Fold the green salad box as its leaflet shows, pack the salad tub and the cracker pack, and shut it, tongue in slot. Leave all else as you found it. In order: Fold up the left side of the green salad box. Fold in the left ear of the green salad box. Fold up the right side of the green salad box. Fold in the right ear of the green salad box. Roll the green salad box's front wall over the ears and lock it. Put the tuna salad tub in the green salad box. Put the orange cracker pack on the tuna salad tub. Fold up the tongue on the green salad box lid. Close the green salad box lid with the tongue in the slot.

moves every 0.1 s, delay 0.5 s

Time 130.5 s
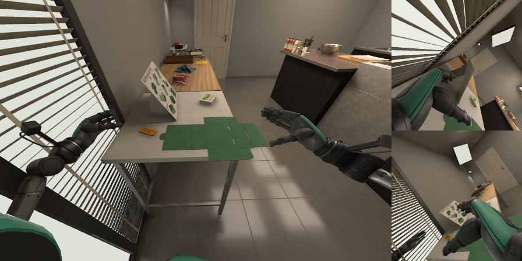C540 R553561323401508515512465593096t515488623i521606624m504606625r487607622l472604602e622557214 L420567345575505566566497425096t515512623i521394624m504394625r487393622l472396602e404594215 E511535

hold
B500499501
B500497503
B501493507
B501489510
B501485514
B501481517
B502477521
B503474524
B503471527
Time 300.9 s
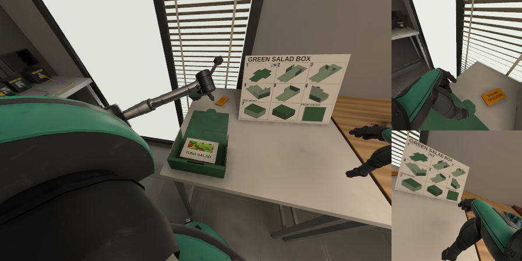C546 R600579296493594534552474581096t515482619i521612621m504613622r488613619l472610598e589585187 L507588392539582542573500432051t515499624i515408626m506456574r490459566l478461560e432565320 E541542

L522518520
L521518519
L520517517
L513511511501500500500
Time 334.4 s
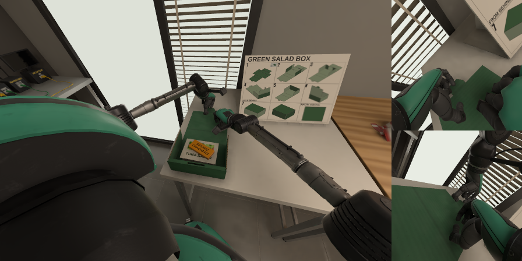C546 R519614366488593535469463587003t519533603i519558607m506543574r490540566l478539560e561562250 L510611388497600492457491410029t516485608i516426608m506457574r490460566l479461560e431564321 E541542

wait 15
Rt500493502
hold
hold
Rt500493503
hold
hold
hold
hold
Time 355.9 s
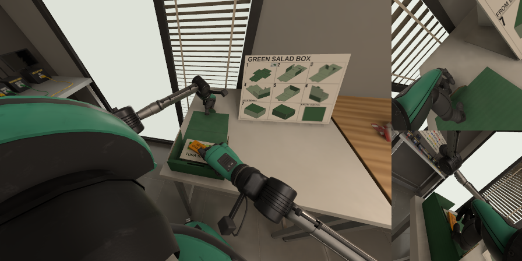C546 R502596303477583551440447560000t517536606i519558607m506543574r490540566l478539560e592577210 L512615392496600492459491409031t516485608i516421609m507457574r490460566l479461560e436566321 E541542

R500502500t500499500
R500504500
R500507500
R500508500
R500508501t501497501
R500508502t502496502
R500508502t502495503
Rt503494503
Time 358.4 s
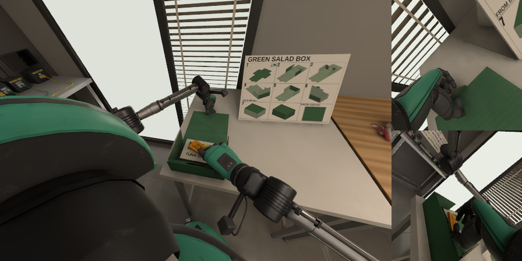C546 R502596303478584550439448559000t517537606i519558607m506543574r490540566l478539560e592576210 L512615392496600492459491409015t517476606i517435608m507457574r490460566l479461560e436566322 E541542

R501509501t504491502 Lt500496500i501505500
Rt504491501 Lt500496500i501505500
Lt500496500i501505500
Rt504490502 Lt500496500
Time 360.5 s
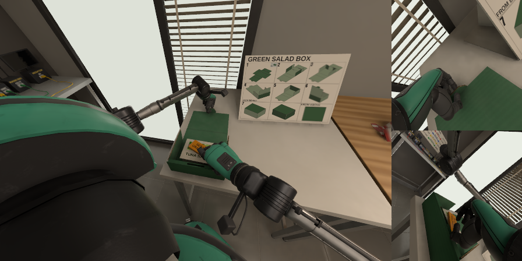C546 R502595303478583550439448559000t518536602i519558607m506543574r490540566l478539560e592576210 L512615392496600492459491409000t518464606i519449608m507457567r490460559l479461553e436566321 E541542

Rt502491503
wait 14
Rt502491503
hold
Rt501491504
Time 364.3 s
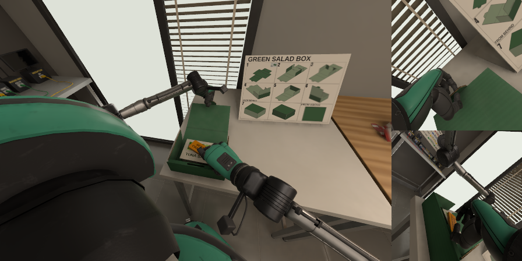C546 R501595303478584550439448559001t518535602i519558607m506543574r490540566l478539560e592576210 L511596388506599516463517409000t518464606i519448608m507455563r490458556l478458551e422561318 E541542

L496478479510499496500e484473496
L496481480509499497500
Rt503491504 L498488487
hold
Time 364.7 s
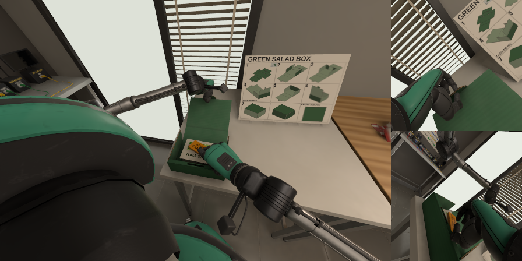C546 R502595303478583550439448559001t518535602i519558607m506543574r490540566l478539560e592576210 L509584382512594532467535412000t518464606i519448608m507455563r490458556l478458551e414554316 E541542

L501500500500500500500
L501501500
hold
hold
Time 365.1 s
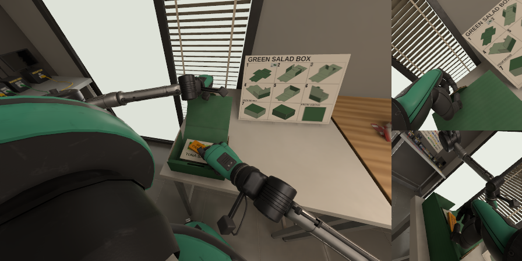C546 R502596303478583551439448559001t518535602i519558607m506543574r490540566l478539560e592576210 L508576375515588544470547417000t517464606i519448608m507455563r490458556l478458551e409545315 E541542

hold
hold
hold
hold
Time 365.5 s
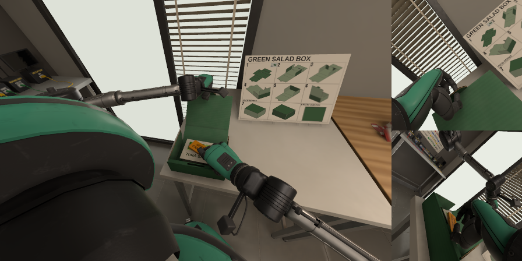C546 R502596303478583550439448559001t518535602i519558607m506543574r490540566l478539560e592576210 L508576375515588544470547417000t517464606i519448608m507455563r490458556l478458551e409545314 E541542

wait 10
Lt500497499i501507496r500499499
hold
hold
hold
L500501500
hold
hold
hold
hold
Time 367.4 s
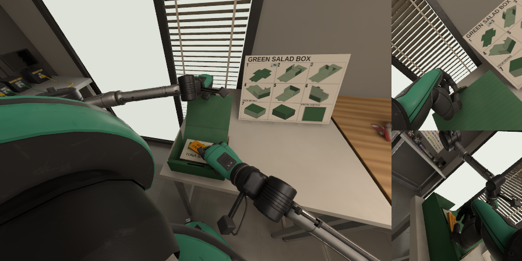C546 R502596303478583550439448559001t518535602i519558607m506543574r490540566l478539560e592576210 L508576375515588544470547417000t517464606i519449608m507455563r490457556l478458551e409545315 E541542

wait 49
Lt500497499i501505497
Lt500499500i500502499
Lt500501500i500499500
hold
Rt503491503 Lt500502500i500499500
Lt500503500i500498499
Lt500505501i499496499m500500501r500500501
Lt500509501i498487500m500501505r500503503l500501501
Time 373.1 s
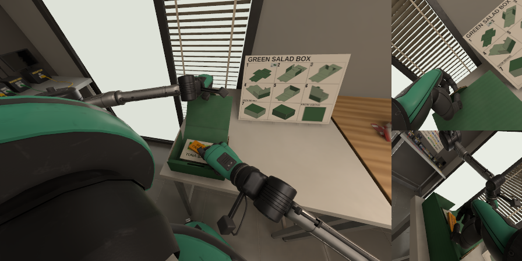C546 R501595303478583550439448559001t518535602i519558607m506543574r490540566l478539560e592576210 L508576375515588544470547417000t517465607i519448608m507455563r490457556l478458551e409545315 E541542

Lt499513500i498484500m500501506r500502506l501502505
Lt498514502i498482500m499500506r500501504l500502504
Lt497514509i498483506m499500506r500500506l500500504
Lt498514515i498483514m500501505l500501504
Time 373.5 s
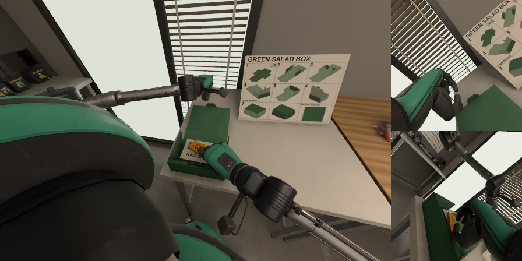C546 R502595303478583550439448559001t518535602i519558607m506543574r490540566l478539560e592576210 L508576375515588544470547417002t517467606i519446608m507455563r490457556l478458551e409545315 E541542

Lt500519514i499483516r500500504l501501504
Lt503520508i500483510m500500502
Lt502517501i500488503
Lt500509499i501490498
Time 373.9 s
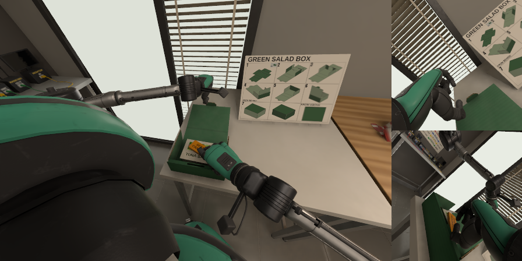C546 R502595303478583550439448559001t518535602i519558607m506543574r490540566l478539560e592576210 L508576375515588544470547417030t515484610i516424610m506456570r490460562l478460555e409545315 E541542

Lt498504499
hold
Li500496499
hold
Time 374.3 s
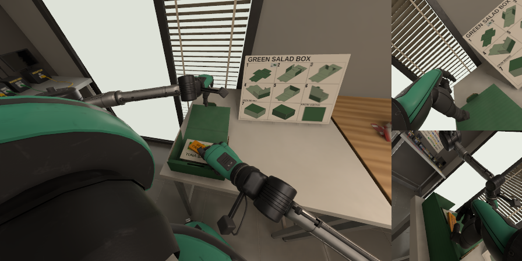C546 R502595303478583550439448559001t518535602i519558607m506543574r490540566l478539560e592576210 L508576375515588544470547417065t517508624i515400625m506456574r490460566l479461559e409545315 E541542

L499501501499500500500
L489503507494502499500
L477505515488503498500
L469505520483504498500
L467505521481504498500
L467506520482504497500
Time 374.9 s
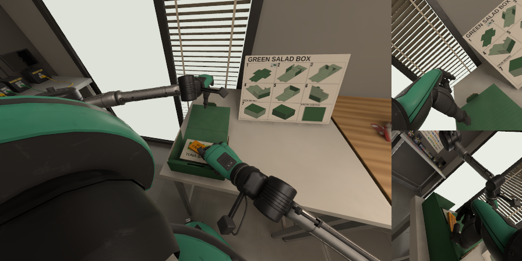C546 R502595303478583550439448559001t518535602i519558607m506543574r490540566l478539560e592576210 L508576375515588544470547417071t515512623i516396624m506456574r490460566l479461559e409545315 E541542

L467508518483505496500
L470511513486505494500
L473514509489505493500e503486496
L474517506490504492500e487516495
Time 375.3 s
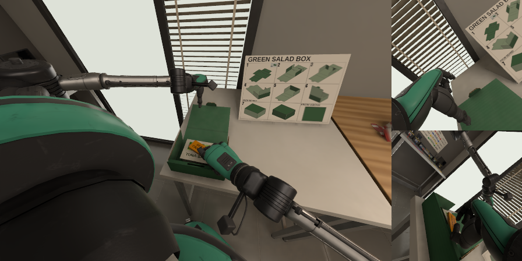C546 R502595303478583550439448559001t518535602i519558607m506543574r490540566l478539560e592576210 L499579380519594527467532411071t515512623i515395624m506456574r490460566l479461559e406517311 E541542

L471521504489505491500e477539494
L471525502488506491500
L472527501487508490500
L474526501487508491500
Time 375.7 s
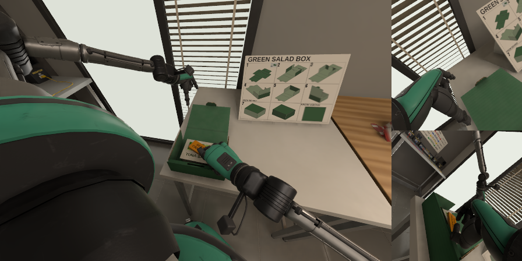C546 R502595303478583550439448559001t518535602i519558607m506543574r490540566l478539560e592576210 L486583385525597504462514409071t515512623i515395624m506456574r490460566l479461559e408504308 E541542

L484516500492505493500
L494506500497502497500
hold
L500500500
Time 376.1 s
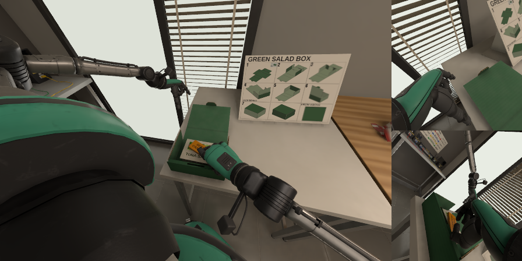C546 R502595303478584550439448559001t518535602i519558607m506543574r490540566l478539560e593576210 L475591385537592487456505410071t515512623i515395624m506456574r490460566l479461559e401519307 E541542

hold
hold
hold
hold
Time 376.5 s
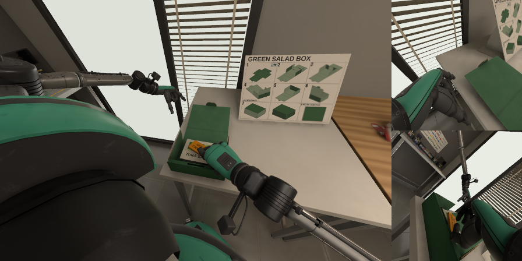C546 R502595303478584550439448559001t518535602i519558607m506543574r490540566l478539560e593576210 L470597384544587475451500413071t515512623i515395624m506456574r490460566l479461559e400524307 E541542

hold
hold
hold
hold
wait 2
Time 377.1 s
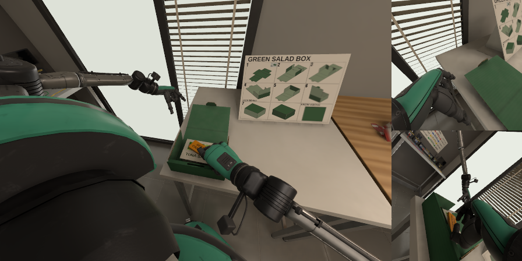C546 R502595303478583550439448559001t518535602i519558607m506543574r490540566l478539560e592576211 L470597385543587475451500413071t515512623i515395624m506456574r490460566l479461559e400524307 E541542

hold
hold
hold
hold
hold
hold
hold
hold
hold
hold
hold
hold
hold
hold
hold
hold
hold
hold
Rt502491503
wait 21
Rt503491503
hold
hold
hold
hold
hold
hold
hold
hold
hold
hold
hold
hold
hold
hold
hold
hold
hold
L502514494499505499500
L503528488497509497500
L506534486497511496500
L508529487497509496500
L513519490498506497500
L517510494498502498500
L518503497498501498500
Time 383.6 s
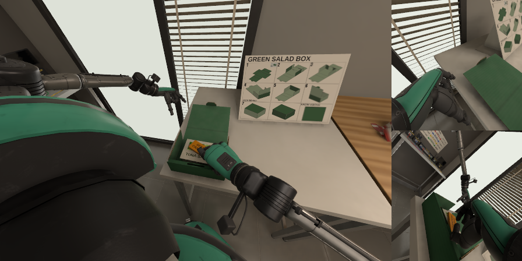C546 R501595303478583551439448559001t518535602i519558607m506543574r490540566l478539560e592576211 L471602382543585471445500416071t515512623i515395624m506456574r490460566l479461559e401527309 E541542

L517500497
L510491497499500499500
L504482495499499499500
L500475493499500498500
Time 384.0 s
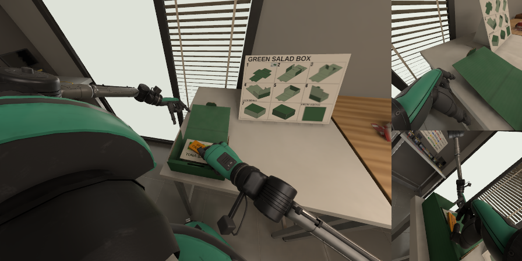C546 R502595303478584550439448559001t518535602i519558607m506543574r490540566l478539560e592576210 L474609378544582465438500422071t515512623i515395624m506456574r490460566l479461559e403531311 E541542

L499473492499501498500
L498472491498501498500i500498499
L498471489498501498500
L498470485498502498500
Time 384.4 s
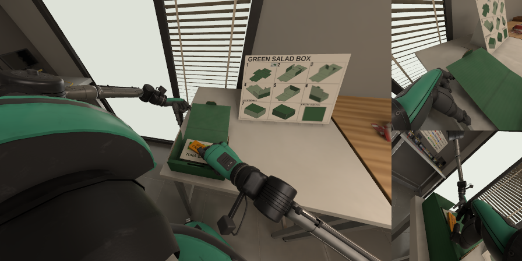C546 R501595303478584550439448559001t518535602i519558607m506543574r490540566l478539560e592576210 L480608376546581463438499422071t515512623i515395624m506456574r490460566l479461559e404533312 E541542

L497470483498502497500i500496499e489485483
Rt502492503 L496470480497503497500e488489481
L495470478497503497500i501495498e487492479
Rt501492503 L495472475497504497500e487495478
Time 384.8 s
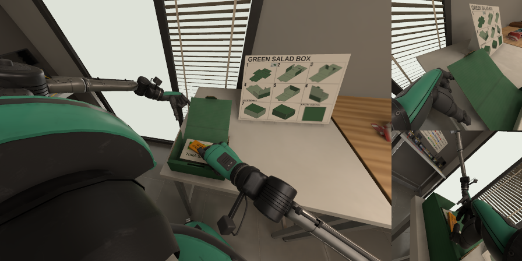C546 R501595303478584550439448559001t518535602i519558607m506543574r490540566l478539560e592576211 L479597372548579462438500422071t515512623i515396624m506456574r490460566l479461559e401526308 E541542

Rt500493503 L495473473498505498500e486498475
Rt500493503 L494476471498506498500i501500500e486501474
R502510503 L493478470498506499500e487503474
Rt500493503 L493482469499507499500i501501501e488504475
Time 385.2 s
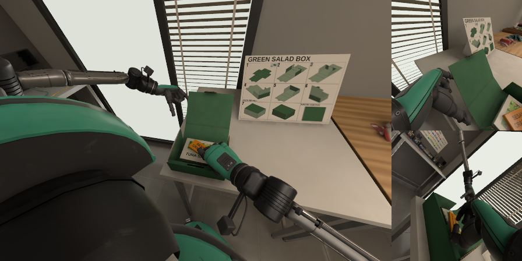C546 R501595303478584550439448560002t519534602i519558607m506543574r490540566l478539560e592576211 L478584364549576458435500424072t515512623i514394623m506456574r490460566l479461559e397520302 E541542

Rt499493503 L493487468499508499500i501502501
L493489468498508499500
Rt499493502 L493491470498508499500i501502501e493505479
R502509502 L495494481i501502501e495509486
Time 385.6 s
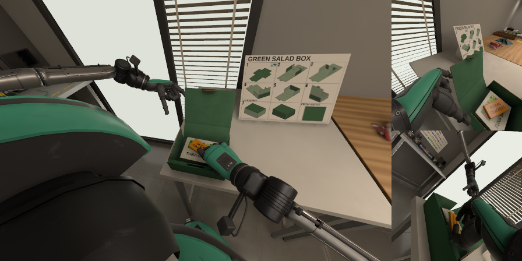C546 R501595302478584550439448560003t519533603i519558607m506543574r490540566l478539560e592576211 L474572351548574453430500428073t515512623i515392622m506456574r490460566l479461559e390519289 E541542

hold
hold
Li500502500
R502509501t501491503
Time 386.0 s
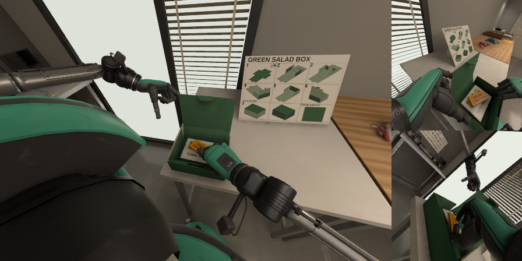C546 R501596303478584550439448560002t518534603i519558607m506543574r490540566l478539560e592576210 L472568339544573448424499435072t515512623i515393623m506456574r490460566l479461559e387519282 E541542

hold
Rt502491503 L501500501
Li499502501
Li499504501
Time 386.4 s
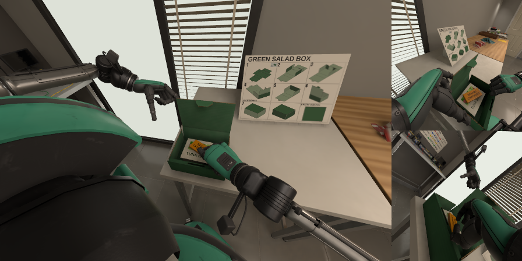C546 R501595303478584550439448560001t517535602i519558607m506543574r490540566l478539560e592576210 L470567335543572446422500437072t515512623i516395624m506456574r490460566l479461559e386521278 E541542

Li500506502
Li500506502
Li500506502
Li500505501
hold
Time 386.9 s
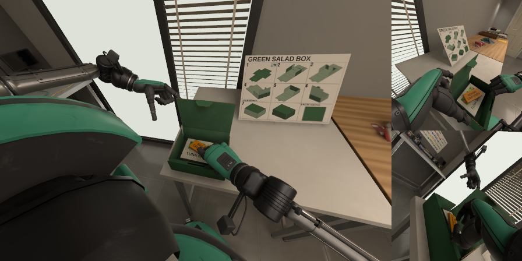C546 R501595303478583550439448560002t518534602i519558607m506543574r490540566l478539560e592576210 L471567336543572446422500437071t515512623i516395623m506456574r490460566l479461559e386521278 E541542

hold
Rt502491504
Li500502501
hold
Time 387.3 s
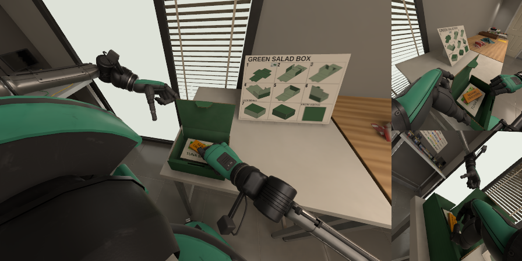C546 R501595303478583550439448560001t518535602i519558607m506543574r490540566l478539560e592576210 L471567336543572446422500437069t515512623i515400625m506456574r490460566l479461559e386521278 E541542

Li500503501
Li501503500
Rt503491503 Li501502500
Li501500500
hold
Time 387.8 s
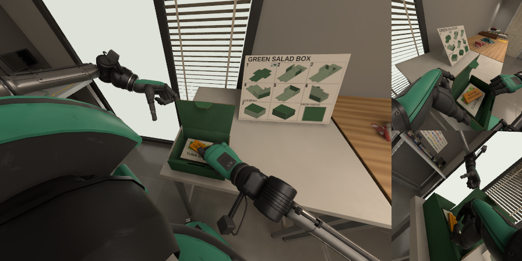C546 R501595303478583550439448560002t518534603i519558607m506543574r490540566l478539560e592576210 L471567336543572446422500437068t515512623i515402626m506456574r490460566l479461559e386521278 E541542

hold
Li499501500
hold
hold
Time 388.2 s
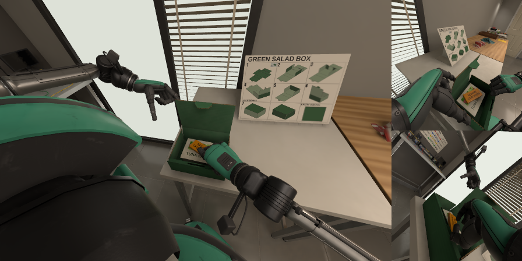C546 R502595303478583550439448560002t518534603i519558607m506543574r490540566l478539560e592576210 L471567336543572446422500437067t515512623i516403626m506456574r490460566l479461559e386521278 E541542

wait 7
Li501501500
hold
hold
hold
Rt502491503 Li500502501
hold
Li500503501
hold
Li500501500
hold
hold
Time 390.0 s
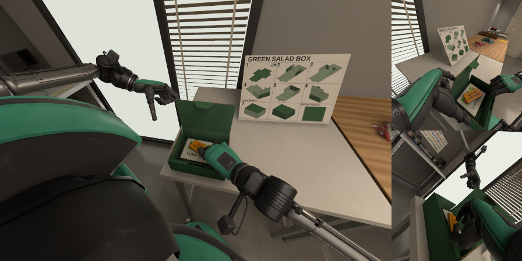C546 R502595303478583550439448560002t518534603i519558607m506543574r490540566l478539560e592576211 L471567336543572446422500437067t515512623i516403626m506456574r490460566l479461559e386521278 E541542

Li499500500
hold
hold
Li501500500
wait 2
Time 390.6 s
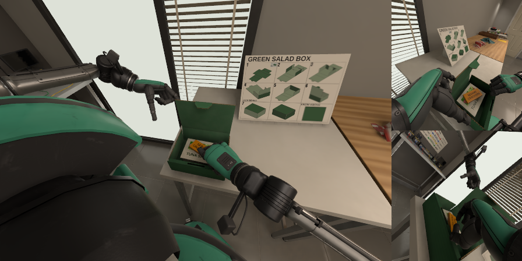C546 R502595303478583550439448560002t518534603i519558607m506543574r490540566l478539560e592576211 L471567336543572446422500437067t515512623i516404626m506456574r490460566l479461559e386521278 E541542

hold
hold
Li499500500
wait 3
Rt501491503
Li501501500
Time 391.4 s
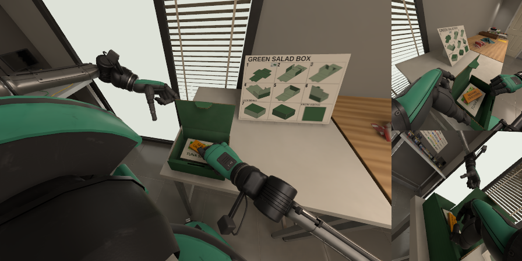C546 R502595303478583550439448560002t518534603i519558607m506543574r490540566l478539560e592576211 L470567336543572446422500437068t515512623i516402626m506456574r490460566l479461559e386521278 E541542

hold
Li501500500
hold
Li500501500
L499500493500504500500
L497501482500508500500i500502501
Rt502491503 L494502475501510501500
L493503475502510501500i501503501
L493505476503510502500
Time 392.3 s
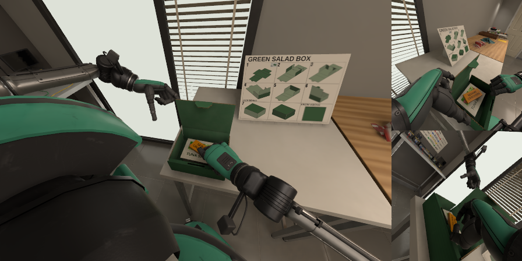C546 R502595303478583550439448560002t518534603i519558607m506543574r490540566l478539560e592576211 L470567336543572446422500437068t515512623i515401625m506456574r490460566l479461559e386521278 E541542

L494506477504510503500i500502500
L495505484503507503500i500501500
hold
hold
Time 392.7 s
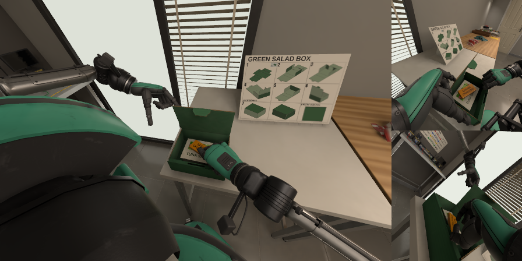C546 R502595303478584550439448560002t518534603i519558607m506543574r490540566l478539560e592576210 L468567328537573443416500446068t515512623i515402626m506456574r490460566l479461559e385521275 E541542

Rt500492503
hold
hold
Li501503501
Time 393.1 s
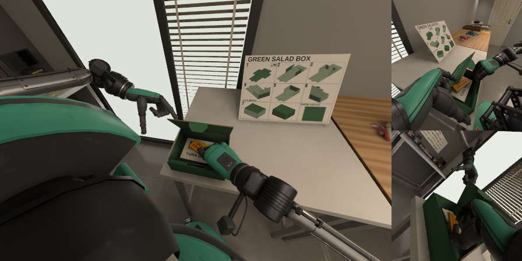C546 R501595303478584550439448560002t519534603i519558607m506543574r490540566l478539560e592576211 L466569320528577443411500455068t515512623i515402625m506456574r490460566l479461559e384520270 E541542

hold
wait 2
Rt500492502
hold
hold
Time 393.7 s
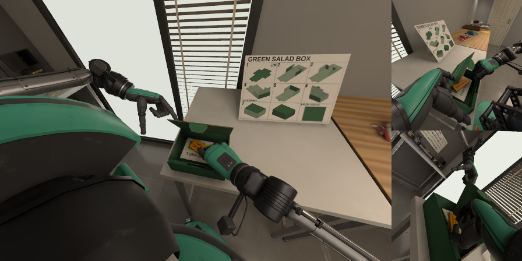C546 R501595303478584550439448560002t519534604i519558607m506543574r490540566l478539560e592576211 L466569320528577443411499455068t515512623i515402626m506456574r490460566l479461559e384520270 E541542

Rt500492503
Li501502500
hold
hold
Rt500492503
hold
Li500503501
Li500504501
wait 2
Li500504501
hold
Li501504501
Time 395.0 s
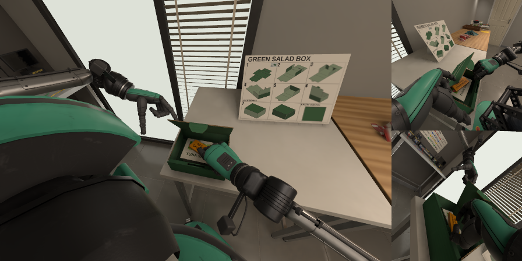C546 R501595303478584550439448560002t518534603i519558607m506543574r490540566l478539560e592576210 L466569320528577443411499455068t515512623i515402626m506456574r490460566l479461559e384520270 E541542

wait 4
R502506502
R502502501 Li500502500
R501498501
R501495499 L500500499
R503494491t500495501 L499502495501502500500i500499500
R506494480t500503500 L498505490502503501500
